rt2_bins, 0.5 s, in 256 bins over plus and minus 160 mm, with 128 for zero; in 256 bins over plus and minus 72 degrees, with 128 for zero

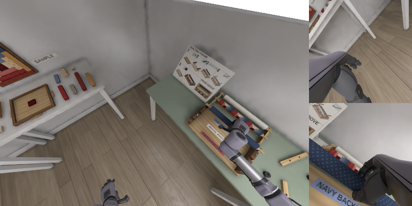R 337 -569 899, 17 -30 -94, 47 -81 35, 34, tips 15 22 124, 23 70 125, 5 70 125, -12 42 56, -28 40 51. L 84 265 753, -25 5 -97, -87 -45 20, 96, tips 15 12 123, 26 -105 124, 5 -106 125, -16 -106 122, -40 -102 103. Base. Camera 224 -10 1597, 47 -7 -88, -16 -99 0

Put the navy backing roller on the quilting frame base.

0 128 128 119 128 129 129 204 128 128 128 128 128 128 128 128 128 128 128 128 128 128 128 128 128 128 128 128 128 0 128 128 128 128 128 128 128 128 128 128 128 128 128 128 128 128 128 128
